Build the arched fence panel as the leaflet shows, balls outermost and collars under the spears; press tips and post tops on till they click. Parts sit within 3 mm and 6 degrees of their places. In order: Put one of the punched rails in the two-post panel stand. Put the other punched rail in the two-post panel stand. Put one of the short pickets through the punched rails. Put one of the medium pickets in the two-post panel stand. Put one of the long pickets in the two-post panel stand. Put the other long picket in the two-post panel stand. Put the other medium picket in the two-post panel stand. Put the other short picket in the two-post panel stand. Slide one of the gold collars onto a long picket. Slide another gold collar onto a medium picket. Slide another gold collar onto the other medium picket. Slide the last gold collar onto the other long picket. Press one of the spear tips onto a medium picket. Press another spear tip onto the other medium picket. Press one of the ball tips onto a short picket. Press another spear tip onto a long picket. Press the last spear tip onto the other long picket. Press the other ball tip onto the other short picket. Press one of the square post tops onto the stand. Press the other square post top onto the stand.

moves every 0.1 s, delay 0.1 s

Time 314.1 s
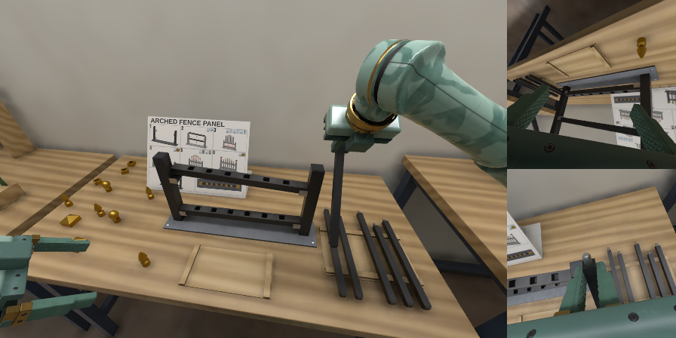C536 R550551353508578563599500488015e610542307 L430587299555571544438500578110e369547210 E486536

R475456496518500498500e484461507
R475459499518500498500e481461505
R475463502518500497500e481467505
R475467505519500497500e480475506
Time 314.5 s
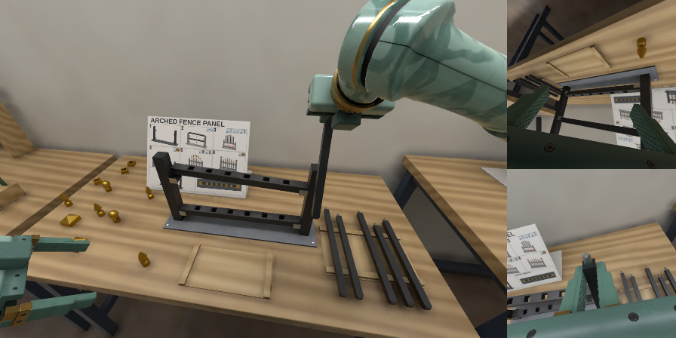C536 R539533352511558581599500487015e604525310 L430587299555571544438500578110e369547210 E486536

R474476511519500498500e478485509
R474485516518499498500
R477496520515499497500
R482504520512500498500
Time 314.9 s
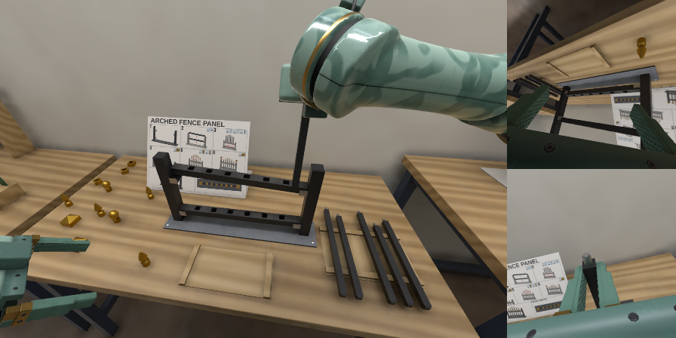C536 R528524357512534593599500487015e594518313 L430587299555571544438500578110e369547210 E486536

R490505513507500499500
hold
hold
hold
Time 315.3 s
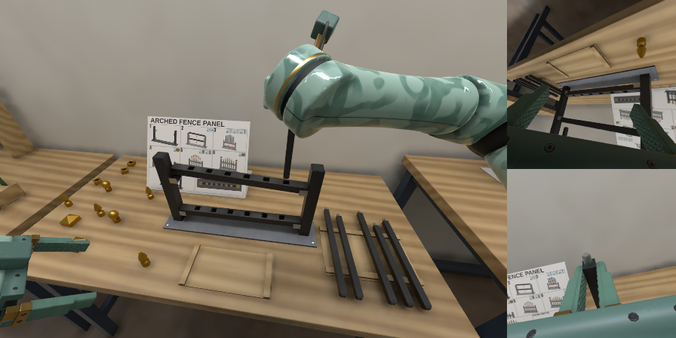C536 R524525361512525596599500487015e589523316 L430587299555571544438500578110e369547210 E486536

R500503501
R500507501
R500512501499500500500
R501517500
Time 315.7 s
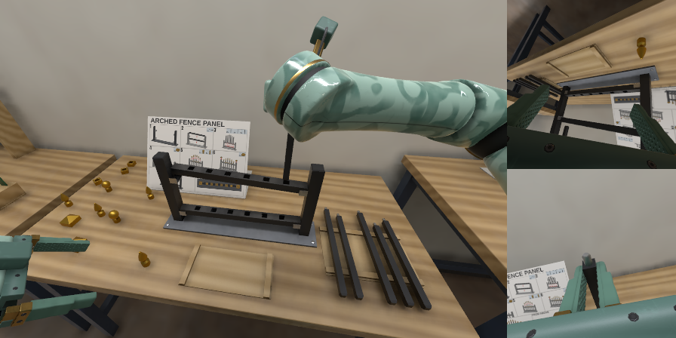C536 R524527362512526596599500487015e589524317 L430587299555571544438500578110e369547210 E486536

R500525500
R500533499
R500543499
R500551499
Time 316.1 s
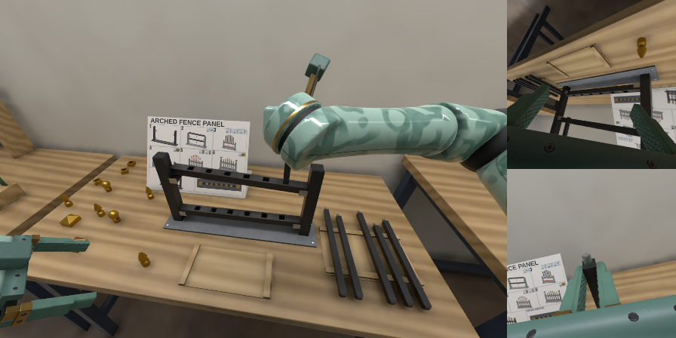C536 R525539362513525596599500487015e589530317 L430587299555571544438500578110e369547210 E486536

R499555499
R499552499
R499544499
R499535499
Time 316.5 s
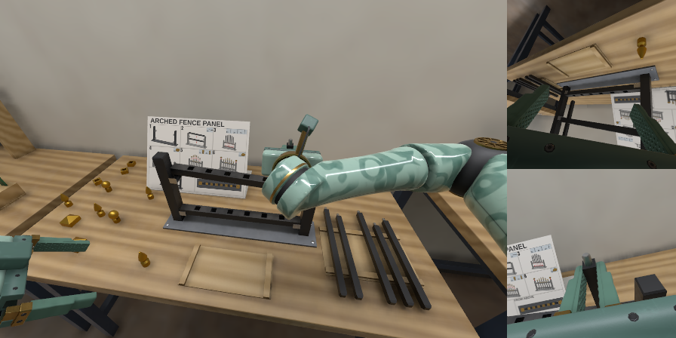C536 R525561362513525596599500487015e589542318 L430587299555571544438500578110e368547210 E486536

R499531499
R499533498e498510500
R499545499
R500545502495499500500
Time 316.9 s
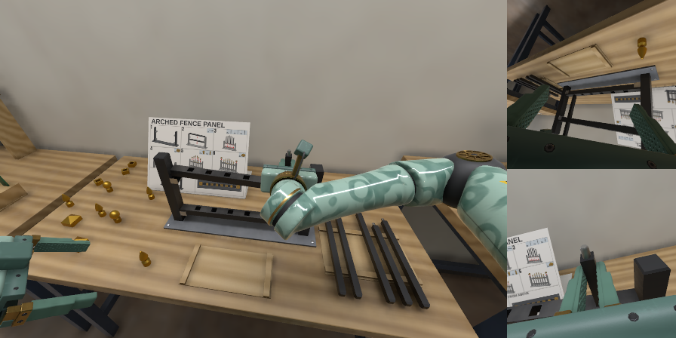C535 R524570363513521597599500487016e589548319 L430587300555571544438500578110e369547211 E486536

R500536502
R500526502
hold
hold
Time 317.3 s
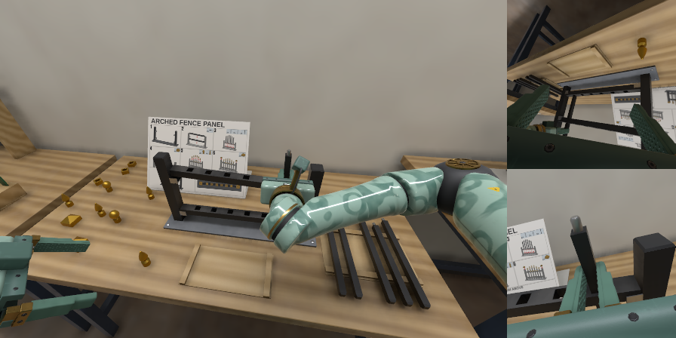C535 R524576363513521597599499487015e588551319 L430587299555571544438500578110e368547211 E486536

R500511501496499501500
R500508501497500500500
R500504500498500500500
R500500500500500500500
hold
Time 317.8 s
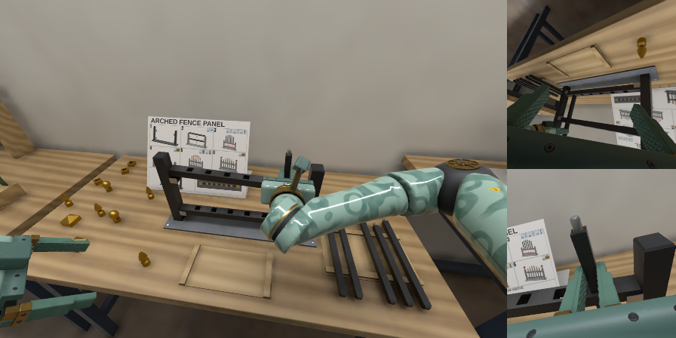C535 R525576362513521597599500487015e588552318 L430586299555571544438500578110e369547210 E486536

hold
hold
hold
R500500500500500500510
hold
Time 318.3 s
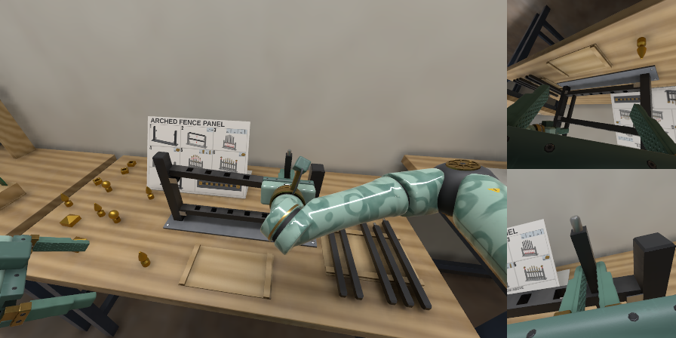C536 R525576362513521597599500487015e588552318 L430586299555571544438500578110e369547210 E486536

hold
hold
R500497500
R500489500
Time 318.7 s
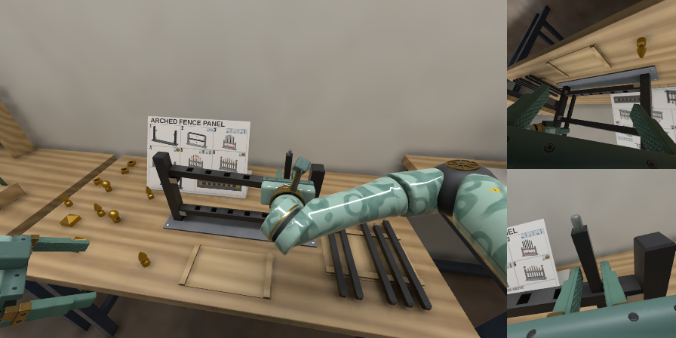C536 R525576362513521597599500487025e588552318 L430586299555571544438500578110e369547210 E486536

R500480499
R500475498
R500476498e501488501
R500485499
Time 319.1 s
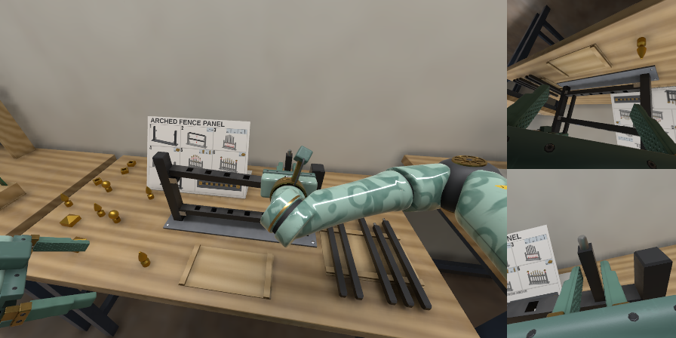C536 R524569361513521597599500487025e588549318 L430586299555571544438500578110e369547210 E486536

hold
hold
hold
R500499500500500500475
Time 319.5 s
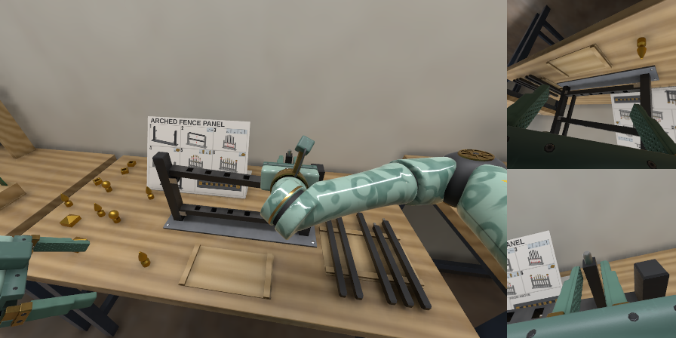C536 R524566361513521597599500487025e589547318 L430587299555571544438500578110e369547210 E486536

hold
hold
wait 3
R500498500499500500500
R501497500
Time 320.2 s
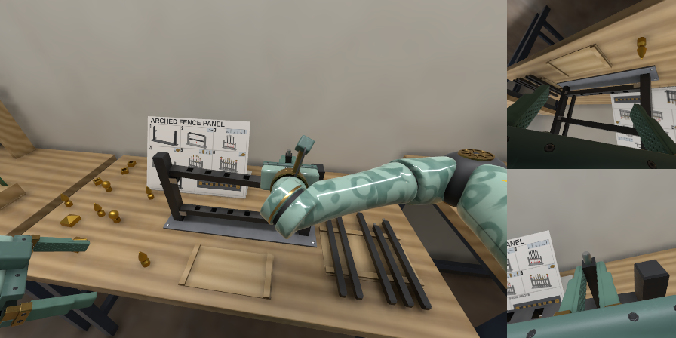C536 R524566361513521597599499487015e588547318 L430587299555571544438500578110e369547210 E486536

R501497501499500501500
R501497500499499501500
R500498499
R500498497
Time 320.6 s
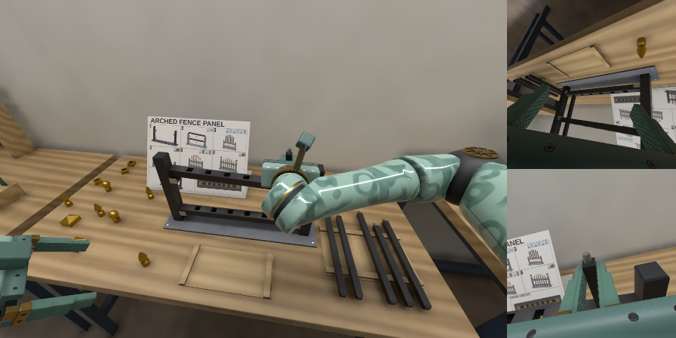C536 R525565362512523596599500487015e589546318 L430587299555571544438500578110e369547210 E486536

R500499496
R499499496499500500500
hold
hold
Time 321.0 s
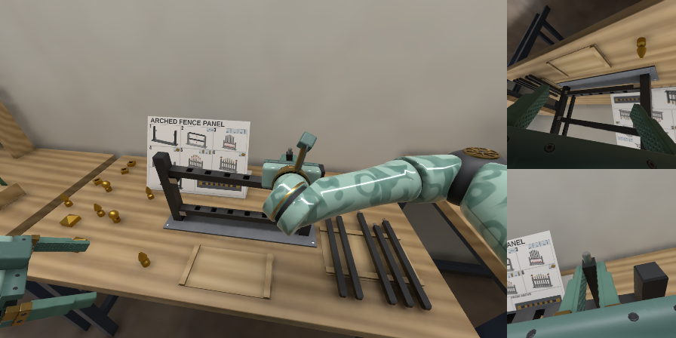C536 R525565361512523597599500487015e589546318 L430587299555571544438500578110e369547209 E486536

R500500497
hold
R500500498
R500500500
R501502502
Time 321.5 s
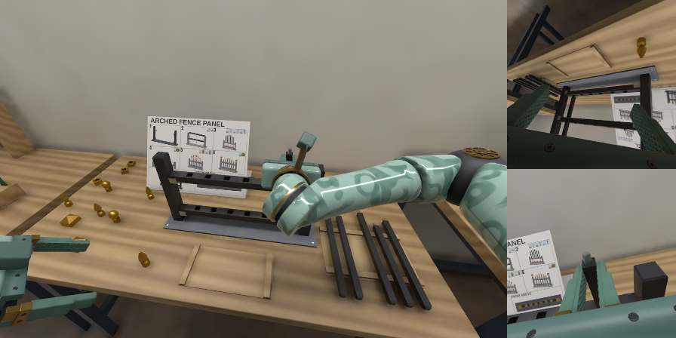C536 R525565361512523597599500488015e589546318 L430587299555571544438500578110e369547210 E486536

R501507502
R501513501
R500520499
R500525499500500500500
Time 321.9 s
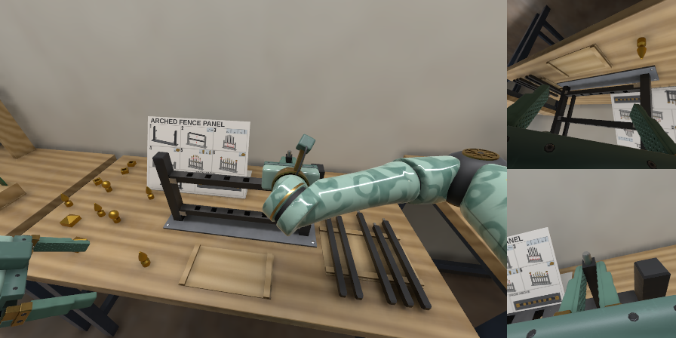C536 R525568362512524596599500487015e589547318 L430587299555571544438500578110e369547210 E486536

R500527500
R500526500
R500516499
hold
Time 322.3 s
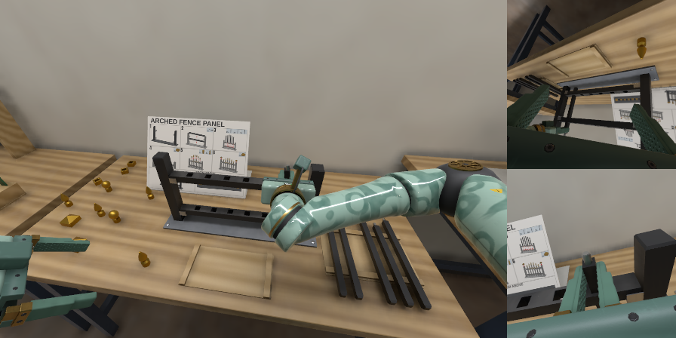C536 R525579362512524596599500487015e589552317 L430587299555571544438500578110e369547210 E486536

hold
hold
R501499499500500500513
hold
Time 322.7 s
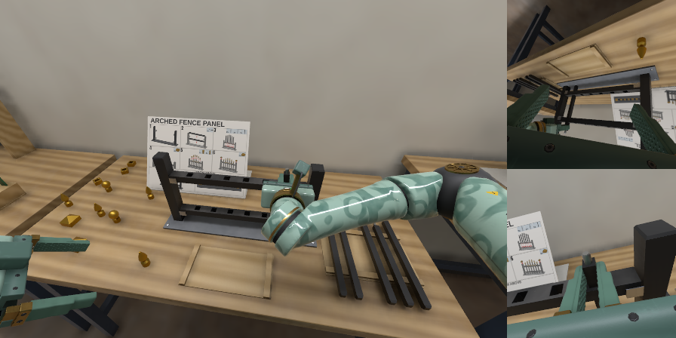C536 R525580362512525596599500487015e588553317 L430587299555571544438500578110e369547210 E486536

hold
R500500500
hold
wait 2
R498494485499500500500e498502500
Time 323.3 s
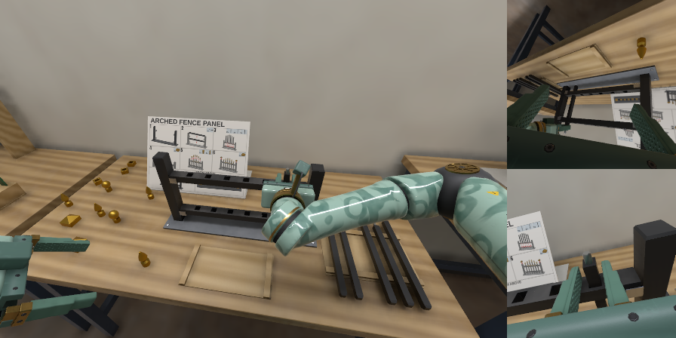C536 R525580362512525596599500487028e589553317 L430587299555571544438500578110e369547210 E486536

R496486472497500501500
R497471473492500502500
R501460484486500502500e502479503
R512462493482500502500e514461500
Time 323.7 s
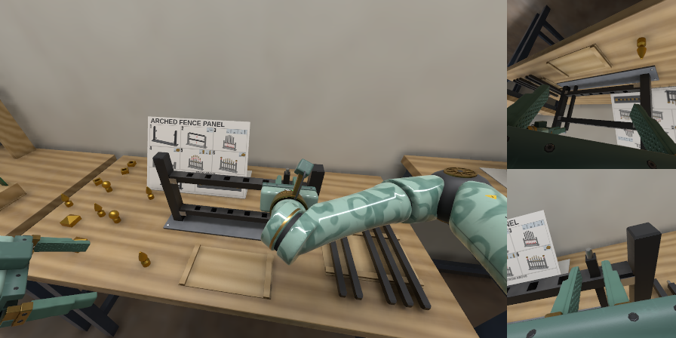C536 R524575354512530595599501488028e588555317 L430587299555571544438500578110e369547210 E486536

R524471498480500503500e528466492
R537482499480500503500e539481483
R545490500480500503500
R550496501480500503500
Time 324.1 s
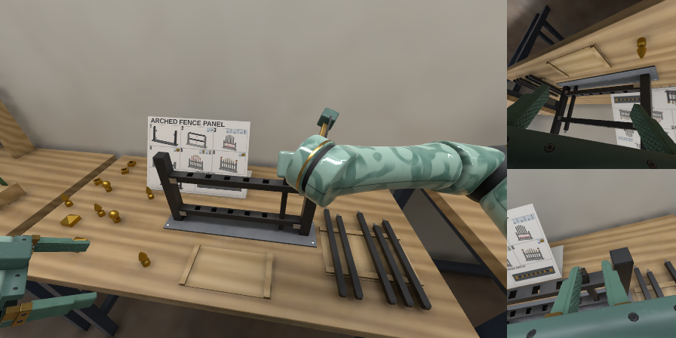C536 R533562352510555583599500488028e599542314 L430587299555571544438500578110e369547210 E486536

R552501501480500503500
R551507501480501503500
R546513502480501502500
R539520504481500502500
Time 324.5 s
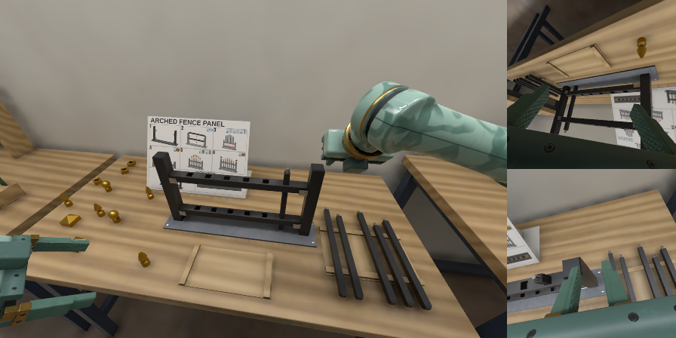C536 R554563353508577563599500488028e617541301 L430586299555571544438500578110e368547210 E486536

R533525506481500503500
R527531506480500503500
R522536507480500502500
R516541508481500502500
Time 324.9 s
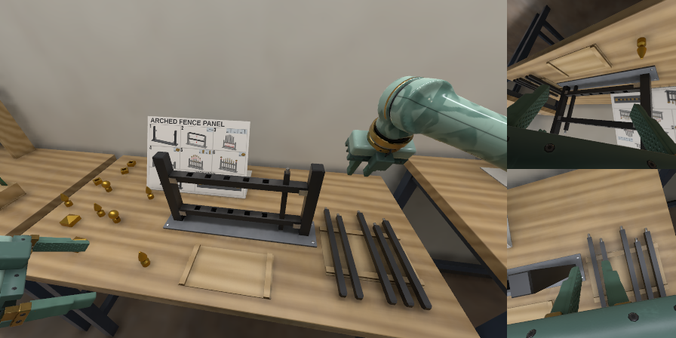C536 R568573355504592538599500488028e623543295 L430586299555571544438500578110e368547210 E486536

R512545509481500503500
R508548510481500503500
R505551510481500502500
R503553511481500502500
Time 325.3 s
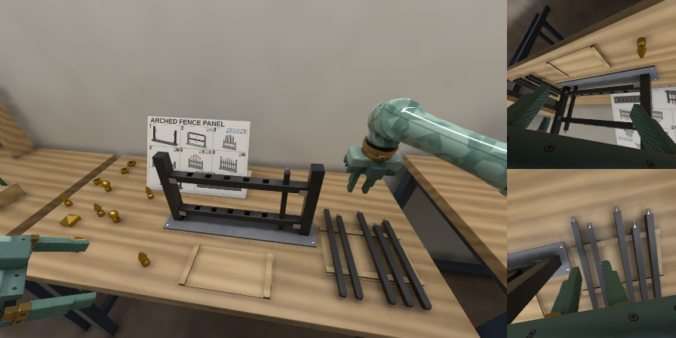C536 R574592360501599510599501488028e619548299 L430586299555571544438500578110e368547210 E486536

R502552511481500502500
R501547510483500502500
R500539508486500502500
R500523504492500501500
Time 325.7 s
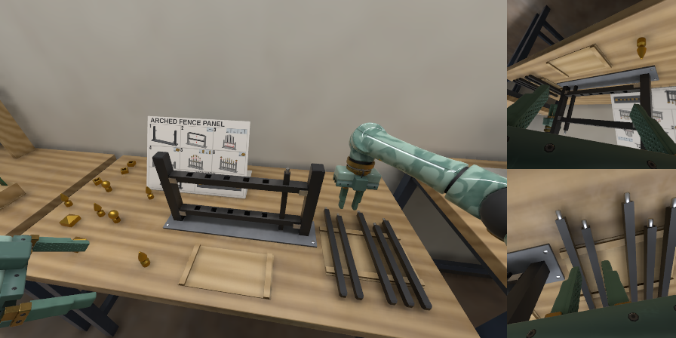C536 R575613364497598482599501488028e605557308 L430586299555571544438500578110e369547209 E486536

R500508501
hold
hold
hold
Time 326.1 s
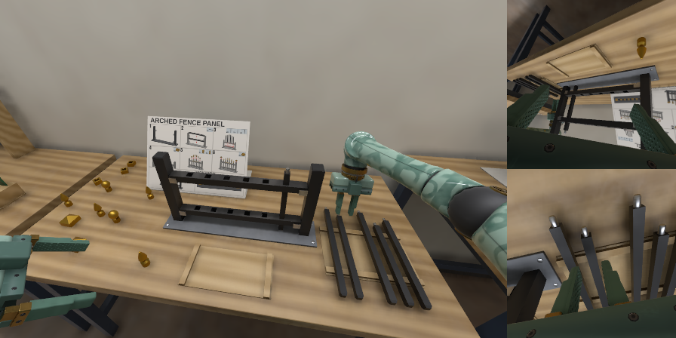C536 R575620366496597474599501488028e599560311 L430586299555571544438500578110e369547210 E486536

hold
R500499500
hold
R499499500
hold
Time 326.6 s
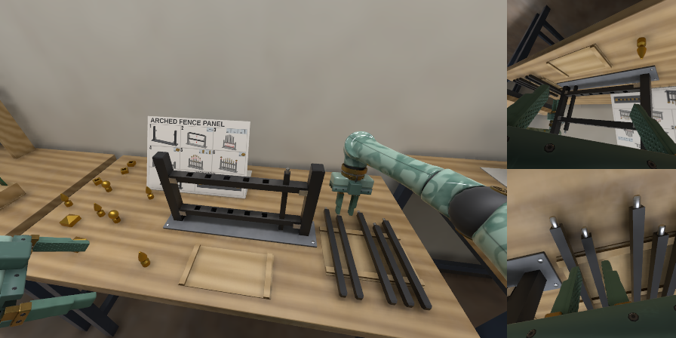C536 R575620366496597475599501488028e599560311 L430586299555571544438500578110e369547210 E486536

R500499500
hold
R500504499
R500513496
R500520494
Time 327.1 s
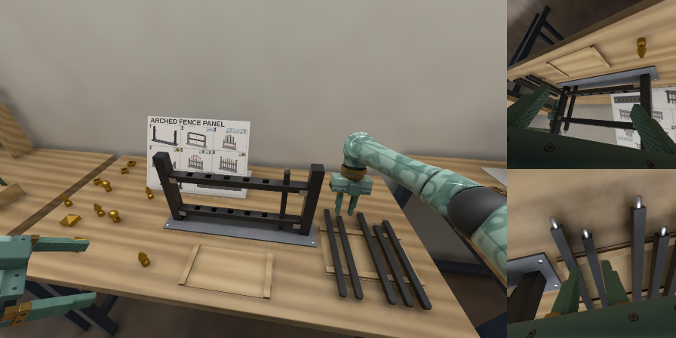C536 R575621366496597475599501488028e599560311 L430586299555571544438500578110e369547210 E486536

R500522493
R500520493
R500519494
R500514496
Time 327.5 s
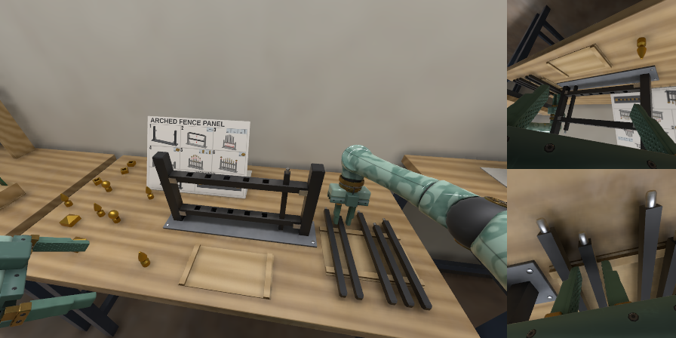C536 R575630363496597475599501488028e599564309 L430586299555571544438500578110e369547210 E486536

R499507498500500500500
R500501499
hold
hold
hold
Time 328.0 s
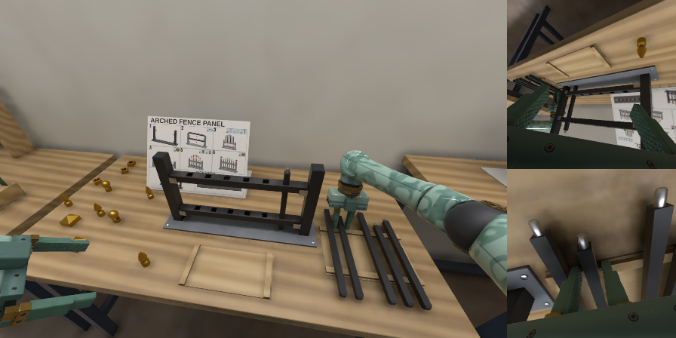C536 R574633362496597475599501488028e599566309 L430586299555571544438500578110e369547210 E486536

R500500500500500500472
hold
hold
hold
R500497499
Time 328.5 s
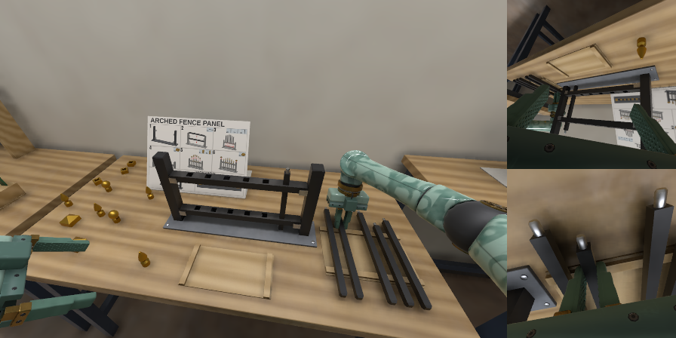C536 R574633362496597475599501488015e599566309 L430586299555571544438500578110e369547210 E486536

R500485499
R501471500
R500464500
R500465500
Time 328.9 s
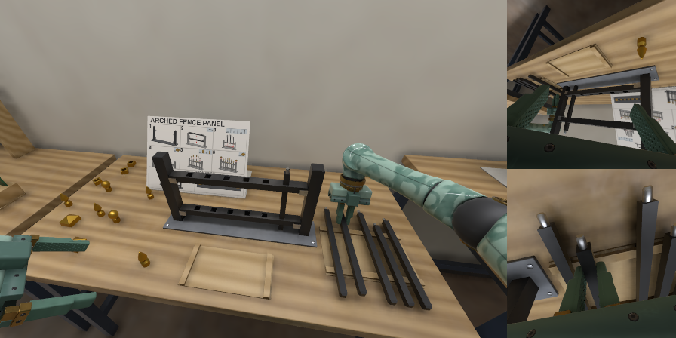C536 R575625362496597475599501488015e601564308 L430586299555571544438500578110e368547210 E486536

R500477499
R500491499
hold
hold
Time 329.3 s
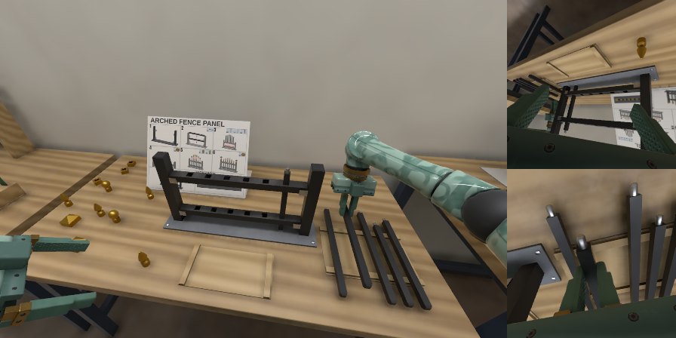C536 R574618362496597475599501488015e603559309 L430586299555571544438500578110e369547210 E486536

R497484495503500499500
R493468490508500499500
R491456486512500499500
R489450484514500499500
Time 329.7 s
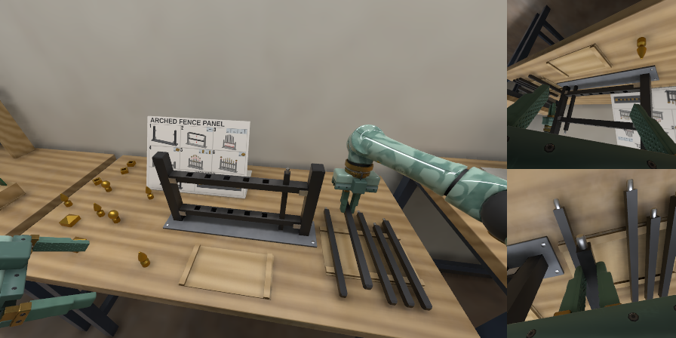C536 R573610360498599484599500488015e608557306 L430586299555571544438500578110e369547209 E486536

R487447484514500498500
R485446484515500498500
R483446485515500498500
R482446486516500498500
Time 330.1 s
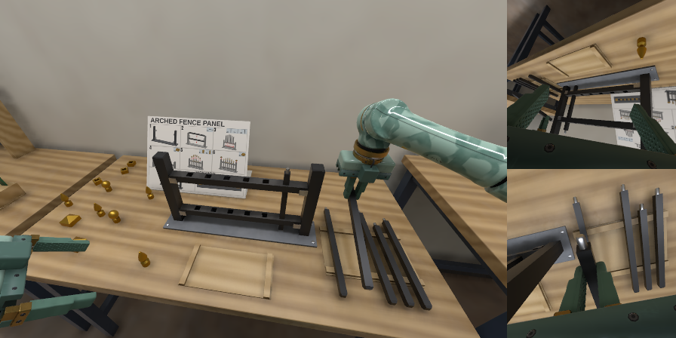C536 R567588353500600507599500488015e617548300 L430586299556571544438500578110e369547209 E486536

R480447487517500498500
R477447489518500497500
R475449492519500497500
R473452494519500497500
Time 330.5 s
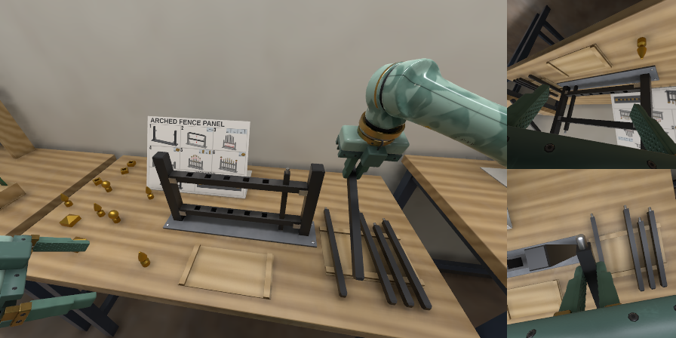C536 R559566348504594533599500488015e618540300 L430586299555571544438500578110e368547210 E486536

R471455498519500498500
R470458501519500498500
R469462504519500497500
R468465507519500497500
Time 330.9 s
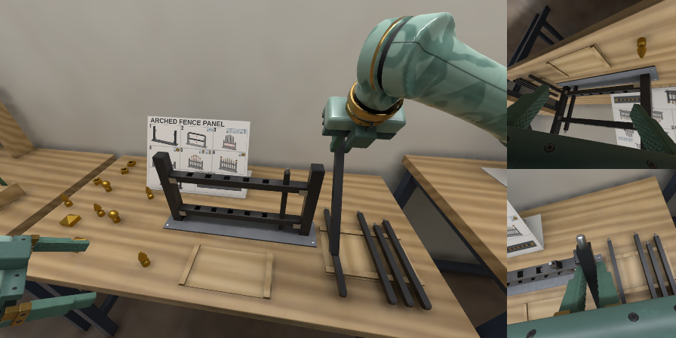C536 R546548348507581558599500488015e611530306 L430586299555571544438500578110e369547210 E486536

R466468510520500497500
R465472513520500498500
R465475515520499498500e466487513
R464478517519499497500e467489512
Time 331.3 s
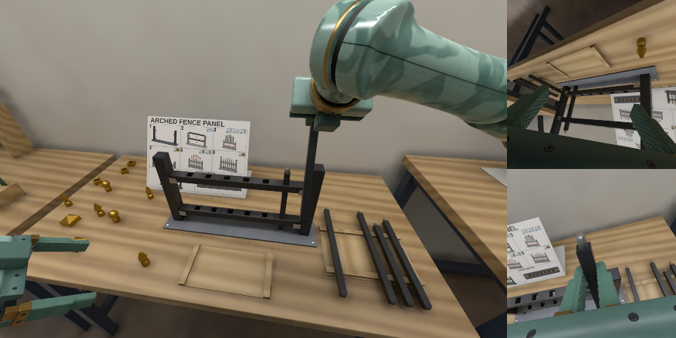C536 R532535352510561579599500487015e598522312 L430586299555571544438500578110e369547210 E486536

R464480519519500497500
R463483520519500497500
R466486518518499497500
R472489514515499498500
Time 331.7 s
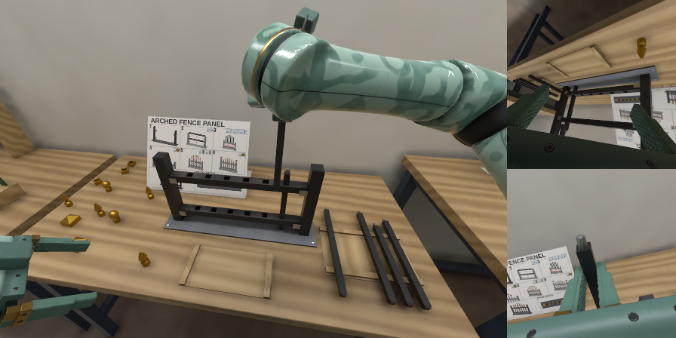C536 R516528361512536593599500487015e583520317 L430587299555571544438500578110e369547210 E486536

R485493508
R495498503503500499500
hold
hold
